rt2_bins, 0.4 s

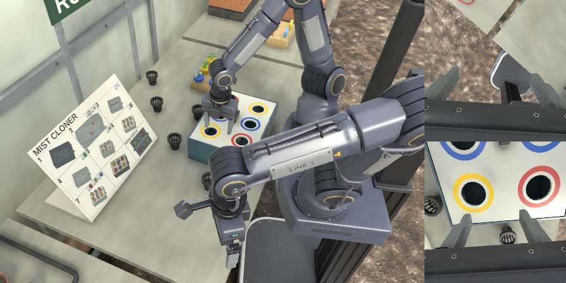R 385 -102 168, 0 0 -100, -96 27 -1, 73. L 320 401 325, 0 0 -100, 35 -94 0, 110. Base. Camera 312 792 1025, 7 -69 -72, -99 -13 3

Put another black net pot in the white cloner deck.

0 135 200 116 128 128 128 86 128 128 128 128 128 128 0 128 128 128
